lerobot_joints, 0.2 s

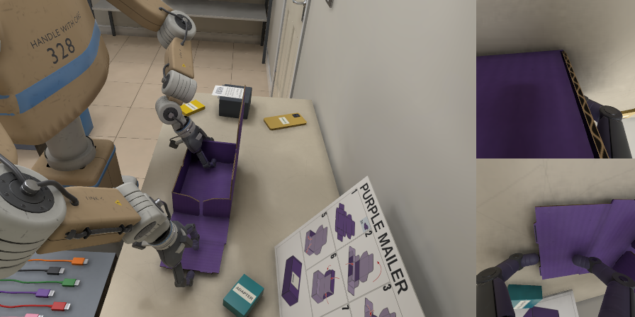R joints 72 49 -122 104 -22 -28 45, 381 -274 8, 36 19 -91, 5 97 23, 48, tips 0 -33 131, 0 32 131. L joints 58 6 -105 83 -54 -65 62, 404 87 3, 58 5 -82, 3 100 8, 6, tips 0 15 129, 0 -8 127. Torso joints 585. Base. Camera 450 -689 702, 2 75 -66, 100 2 6
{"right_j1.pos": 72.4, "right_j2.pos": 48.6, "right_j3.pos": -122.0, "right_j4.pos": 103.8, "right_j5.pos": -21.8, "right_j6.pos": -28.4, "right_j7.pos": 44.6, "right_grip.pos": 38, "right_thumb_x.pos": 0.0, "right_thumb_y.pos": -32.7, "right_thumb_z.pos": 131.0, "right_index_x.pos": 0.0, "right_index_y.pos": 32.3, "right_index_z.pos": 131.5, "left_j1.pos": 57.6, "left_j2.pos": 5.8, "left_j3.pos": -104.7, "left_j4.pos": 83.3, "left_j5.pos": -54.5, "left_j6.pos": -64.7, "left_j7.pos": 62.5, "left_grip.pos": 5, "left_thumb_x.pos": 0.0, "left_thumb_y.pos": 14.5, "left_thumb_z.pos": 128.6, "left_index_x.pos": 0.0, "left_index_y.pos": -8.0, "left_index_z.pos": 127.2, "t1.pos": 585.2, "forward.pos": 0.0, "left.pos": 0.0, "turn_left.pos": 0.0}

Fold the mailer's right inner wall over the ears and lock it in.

{"right_j1.pos": 72.1, "right_j2.pos": 47.5, "right_j3.pos": -121.6, "right_j4.pos": 103.4, "right_j5.pos": -22.2, "right_j6.pos": -29.0, "right_j7.pos": 45.4, "right_grip.pos": 39, "right_thumb_x.pos": 0.0, "right_thumb_y.pos": -32.8, "right_thumb_z.pos": 131.1, "right_index_x.pos": 0.0, "right_index_y.pos": 32.9, "right_index_z.pos": 131.1, "left_j1.pos": 58.1, "left_j2.pos": 6.1, "left_j3.pos": -106.2, "left_j4.pos": 83.5, "left_j5.pos": -52.2, "left_j6.pos": -63.8, "left_j7.pos": 61.7, "left_grip.pos": 0, "left_thumb_x.pos": 0.0, "left_thumb_y.pos": 9.2, "left_thumb_z.pos": 126.3, "left_index_x.pos": 0.0, "left_index_y.pos": -6.4, "left_index_z.pos": 126.3, "t1.pos": 585.0, "forward.pos": 0.0, "left.pos": 0.0, "turn_left.pos": 0.0}
